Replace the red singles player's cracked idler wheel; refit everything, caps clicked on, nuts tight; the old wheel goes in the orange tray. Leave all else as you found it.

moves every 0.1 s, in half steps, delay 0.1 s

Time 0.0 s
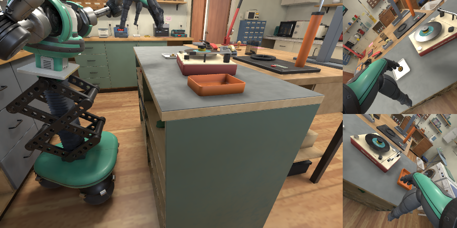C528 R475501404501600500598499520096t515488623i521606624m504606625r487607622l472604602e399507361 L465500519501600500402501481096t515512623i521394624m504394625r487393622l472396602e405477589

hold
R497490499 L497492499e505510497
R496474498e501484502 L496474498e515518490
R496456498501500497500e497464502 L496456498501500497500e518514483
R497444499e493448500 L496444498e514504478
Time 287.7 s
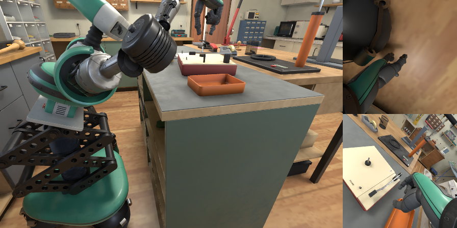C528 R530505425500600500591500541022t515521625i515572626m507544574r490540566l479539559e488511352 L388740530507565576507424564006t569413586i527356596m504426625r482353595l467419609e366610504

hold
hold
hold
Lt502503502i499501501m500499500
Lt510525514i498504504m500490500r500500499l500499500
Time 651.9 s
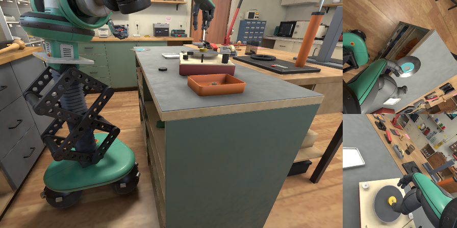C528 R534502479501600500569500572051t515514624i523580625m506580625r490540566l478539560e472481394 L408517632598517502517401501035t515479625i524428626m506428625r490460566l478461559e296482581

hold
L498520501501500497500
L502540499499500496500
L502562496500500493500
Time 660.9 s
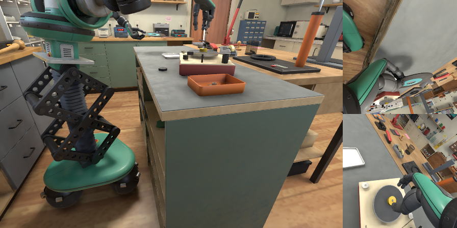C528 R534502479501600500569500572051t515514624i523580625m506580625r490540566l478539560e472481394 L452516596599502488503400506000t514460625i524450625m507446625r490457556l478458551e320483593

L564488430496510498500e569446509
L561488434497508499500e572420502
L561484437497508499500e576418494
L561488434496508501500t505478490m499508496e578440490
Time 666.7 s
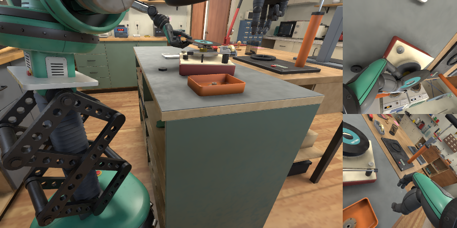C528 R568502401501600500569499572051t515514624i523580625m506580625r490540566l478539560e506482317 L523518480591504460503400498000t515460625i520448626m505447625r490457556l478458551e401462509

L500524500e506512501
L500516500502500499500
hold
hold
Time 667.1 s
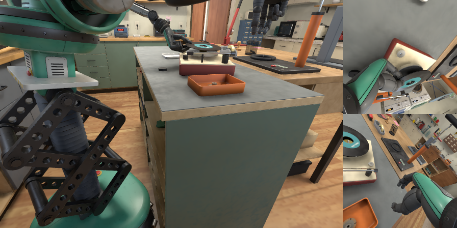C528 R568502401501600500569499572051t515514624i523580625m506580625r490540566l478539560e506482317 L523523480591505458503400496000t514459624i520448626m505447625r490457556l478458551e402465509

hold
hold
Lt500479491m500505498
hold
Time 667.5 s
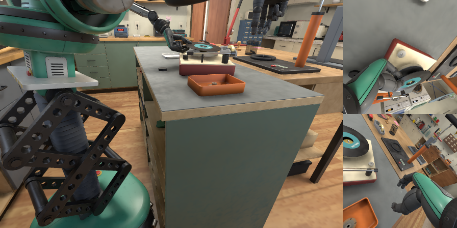C528 R568502401501600500569500572051t515514624i523580625m506580625r490540566l478539560e506482317 L523523480591505459503400496000t514459624i520448626m505447625r490457556l478458551e402465509

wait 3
L498500501
hold
L498500501t499479491
hold
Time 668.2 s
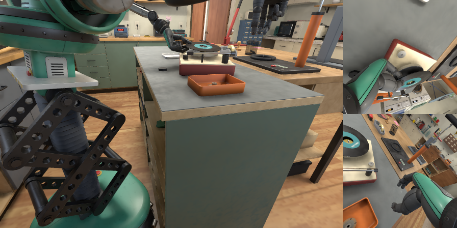C528 R568502401501600500569500572051t515514624i523580625m506580625r490540566l478539560e506482317 L523523480591505459503400496000t514459624i520448626m506447625r490457556l478458551e402465509

hold
L500498500498500501500
hold
L500500500497500502500
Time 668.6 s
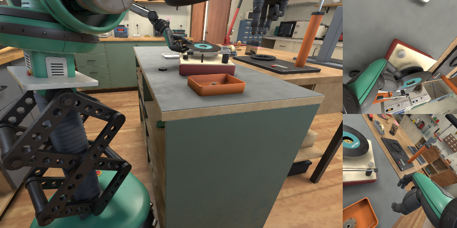C528 R568502401501600500569500572051t515514624i523580625m506580625r490540566l478539560e506482317 L523523480591505459504400497000t513459624i520449626m506447625r490457556l478458551e402465509

L501502497495500503500
L501502497493500505500
L501500497493500505500
L501500497495498503500
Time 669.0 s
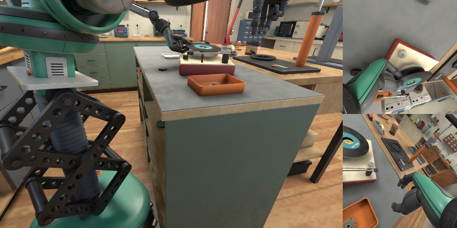C528 R568502401501600500569500572051t515514624i523580625m506580625r490540566l478539560e506482317 L523523480591506458507400500000t513459624i520449626m506447625r490457556l478458551e402467510

L501502497495498503500
L501502497495500503500
L499502498495500503500
L500500500t498479491m500506497
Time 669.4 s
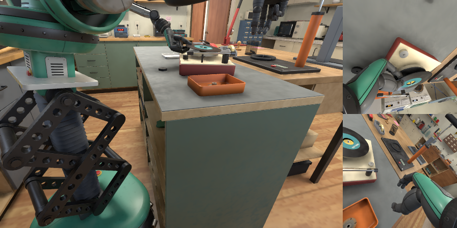C528 R568502401501600500569499572051t515514624i523580625m506580625r490540566l478539560e507482317 L523523479591507459509400504000t513459624i520449626m506447625r490457556l478458551e402468510

hold
hold
hold
hold
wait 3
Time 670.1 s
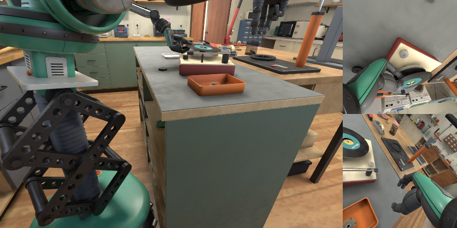C528 R568502401501600500569499572051t515514624i523580625m506580625r490540566l478539560e506482317 L523524479591507459510401504000t513460624i520449626m506447625r490457556l478458551e402468510

L501502497
L501504497
L502506499
L500506500
L500506500
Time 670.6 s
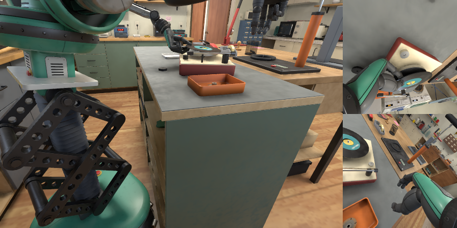C528 R568502401501600500569499572051t515514624i523580625m506580625r490540566l478539560e507482317 L523524479591507459510401504000t513460624i520449626m506447625r490457556l478458551e403468510

Li500514494m499507496
L500504500
hold
Li499511496m500505498
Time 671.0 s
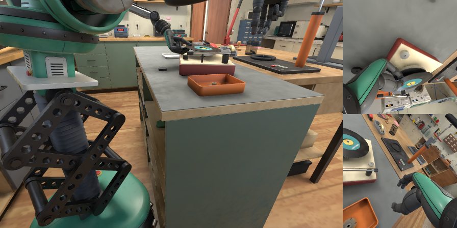C528 R568502401501600500569499572051t515514624i523580625m506580625r490540566l478539560e506482317 L523525479591507459510401505000t513460624i521450626m506448625r490457556l478458551e403469510

hold
hold
hold
Li499510496m500507497
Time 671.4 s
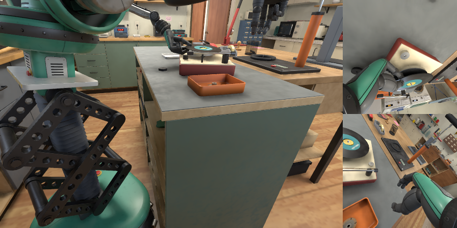C528 R568502401501600500569499572051t515514624i523580625m506580625r490540566l478539560e506482317 L523525479591507459510401505000t513460624i522450626m506447625r490457556l478458551e403469510

hold
Li499508497
L501500502501500502500i498505498m499507496
L501500502501500504500
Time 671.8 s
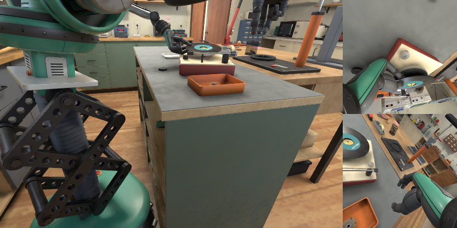C528 R568502401501600500569499572051t515514624i523580625m506580625r490540566l478539560e506482317 L523525479591507459510401505000t512461625i524452625m507447625r490457556l478458551e403468510

L501498502501500504500t500477491
L500498500502500503500
Lt501477490i499507497
L500500500
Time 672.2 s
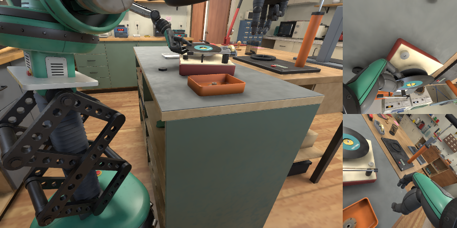C528 R568502401501600500569499572051t515514624i523580625m506580625r490540566l478539560e506482317 L523525479591510459513401503000t512460625i523451625m506447625r490457556l478458551e403467509

hold
Lt502477490i498504498
hold
hold
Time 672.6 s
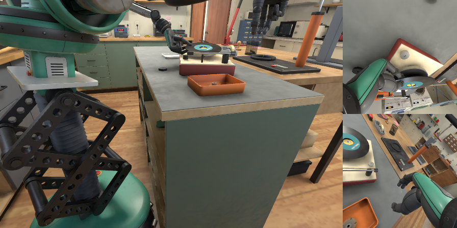C528 R568502401501600500569499572051t515514624i523580625m506580625r490540566l478539560e507482317 L523525479591510459513401503000t512461624i524452625m506447625r490457556l478458551e403467509

L499500503t502480492m500506497
Lt502482493m500505497
L499500503501500502500t502483494i499503499
L501498502502500503500t502484494
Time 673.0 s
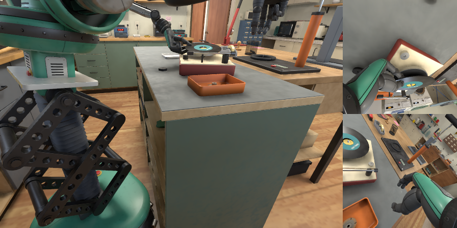C528 R568502401501600500569499572051t515514624i523580625m506580625r490540566l478539560e506482317 L523525480591510459513401503000t512461625i523452625m506447625r490457556l478458551e403467509

L501498502502500506500t502485495
L502498499503498508500m499505498
L502500499504498509500
L500500500506500508500t502486495m499504498
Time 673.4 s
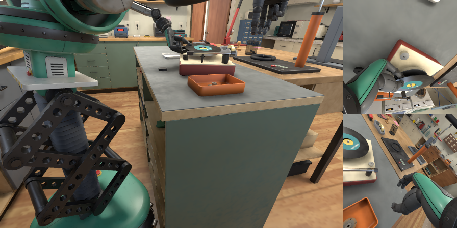C528 R568502401501600500569499572051t515514624i523580625m506580625r490540566l478539560e507482317 L523525480590514459517401502000t513461625i524451625m506447625r490457556l478458551e404466508

Lm500504498
hold
hold
hold
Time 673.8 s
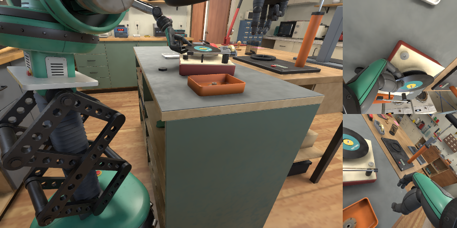C528 R568502401501600500569499572051t515514624i523580625m506580625r490540566l478539560e507482317 L523525480590519460520402500000t513461625i524450625m506447625r490457556l478458551e406464507

Lt502486495
Lt503486495
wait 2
L502500499499500503500
L502502499501500504500
L502502499502500506500
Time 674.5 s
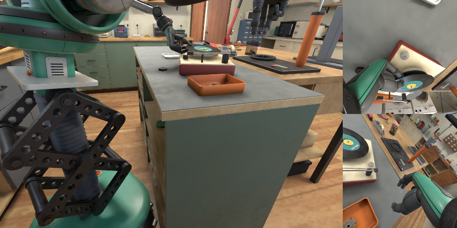C528 R568502401501600500569499572051t515514624i523580625m506580625r490540566l478539560e507482317 L523525480589520460521402500000t514461625i524450626m506447625r490457556l478458551e406464507

L502504499503500505500
L502504499503500505500
L502502499502500503500
hold
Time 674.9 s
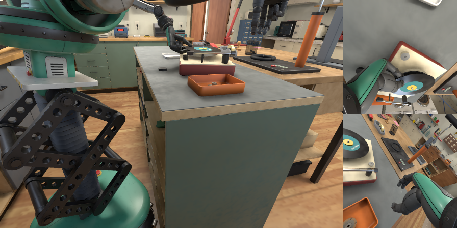C528 R568502401501600500569499572051t515514624i523580625m506580625r490540566l478539560e507482317 L523526480589524460525403498000t514461625i524450626m506447625r490457556l478458551e407463506

hold
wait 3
Lt502493498i499502499m500502499
L502498499t500501500i500499500m500500499
L502494499m500499500
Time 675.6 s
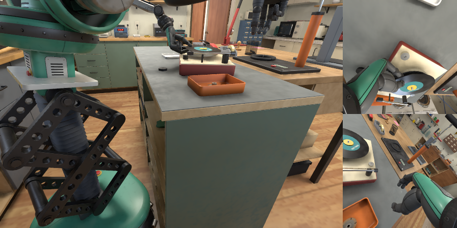C528 R568502401501600500569499572051t515514624i523580625m506580625r490540566l478539560e506482317 L523526480588524460525403498000t514462625i524450626m506447625r490457556l478458551e407463506

L500492500t500501500i500498501m500497501
L498494501t500501500i500496501m500496501
L497496502t500501500i500495501m500496501
L492496503t501506499i501486500m500491500r500502503l500501503
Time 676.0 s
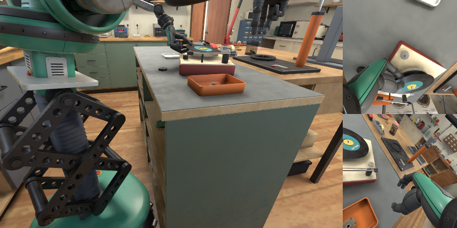C528 R568502401501600500569500572051t515514624i523580625m506580625r490540566l478539560e506482317 L523525480588524460525403498002t513465625i523450626m506445625r490457556l478458551e407462506

L489498505i501485499r500503504
L486500507501500502500t501503500i501487500m500497500r500502506l501502506
L486500507502500503500t501500500i500498499
L485500506502500506500l500500503
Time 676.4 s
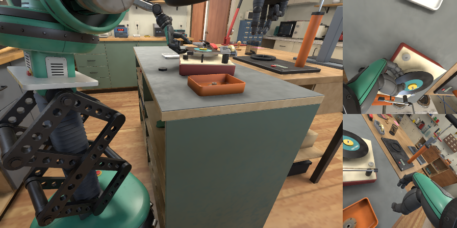C528 R568502401501600500569499572051t515514624i523580625m506580625r490540566l478539560e507482317 L520525481588525460526403497018t514469625i524436626m506438625r490460561l478460556e405461507

L485500506t501499500r500500502l500500502
L485500506501500504500i500502500r500500502l500500502
L483500507503500505500r500500502
L484498508503500505500r500500502
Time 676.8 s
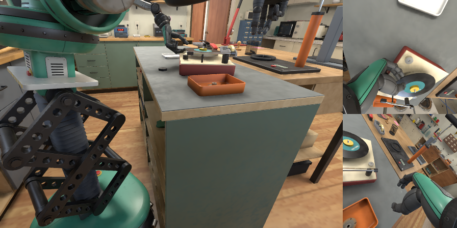C528 R568502401501600500569500572051t515514624i523580625m506580625r490540566l478539560e507482317 L517525482587528461529404496015t515468625i524438625m506439625r490460564l478461559e403460507

L484494508502500503500l501500501
L481488508502500506500e487484499
L477480509504500509500e488472493
L477470509505500511500
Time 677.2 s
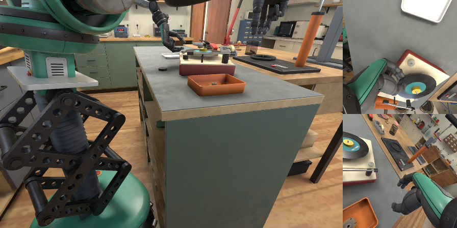C528 R568502401501600500569500572051t515514624i523580625m506580625r490540566l478539560e507482317 L513524484586533461533406494014t515468625i524439625m506439625r490460566l479461560e401458507

L480458509505500511500
L485456506505500514500
L491456504505500514500
L496472501
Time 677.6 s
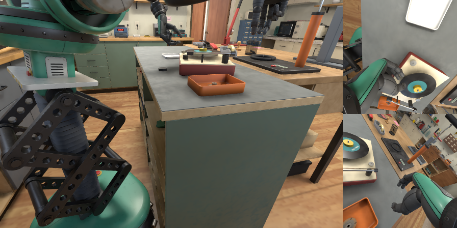C528 R568502401501600500569499572051t515514624i523580625m506580625r490540566l478539560e507482317 L509516486583542463541409491014t515468625i524439625m506439625r490460566l479461560e399452506

hold
hold
hold
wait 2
R483504511500492500500 L493496507501502502500
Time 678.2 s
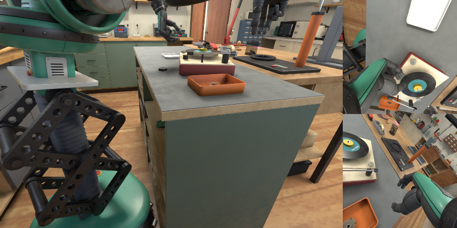C528 R568502401501600500569500572051t515514624i523580625m506580625r490540566l478539560e507482317 L509514486582544463543410490014t515468625i524439625m506439625r490460566l479461560e399450505

R464508525500480500500 L487494516501504502500
R441512538500468500500 L484492526503506501500
R426514548500462500500 L480492531504508502500
R415518556501456502500 L473488535502510503500
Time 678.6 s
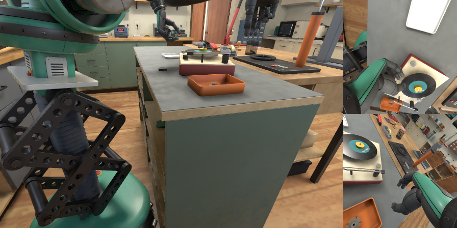C528 R560504407501600500556500583051t515514624i523580625m506580625r490540566l478539560e506482316 L506513490580545461544411487014t515468625i524439625m506439625r490460566l479461560e396451506

R412518560501452502500 L471486539503512505500e478502507
R411520561501450502500 L470486542503512505500e480500506
R409520562501450502500 L470486545505512504500e481504508
R408520560501450502500 L469484543504512502500e480506509
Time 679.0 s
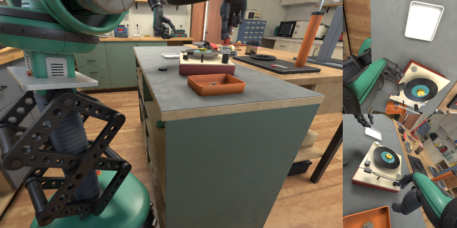C528 R544508418500600500529500596051t515514624i523580625m506580625r490540566l478539560e508482318 L501511497576548456545413482014t515468625i524439625m506439625r490460566l479461560e393451507

R408522560501452502500 L469488543504512502500e480504506
R410520559500452500500 L470486542505512504500
R410520559500452500500 L469486543505512504500
R411520561501450502500 L470486542505512504500
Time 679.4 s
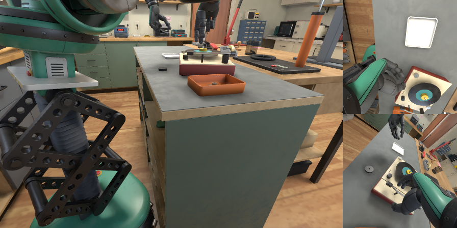C528 R522513432501600500490500599051t515514624i523580625m506580625r490540566l478539560e515481328 L494508507570552451545415474014t515468625i524439625m506439625r490460566l479461560e387452509

R409520562501450502500e537492562 L470486542504512502500
R410522559501452502500 L470486542506514501500
R411526558501454502500 L469486540507512503500
R420546552501458502500 L471488539505510504500
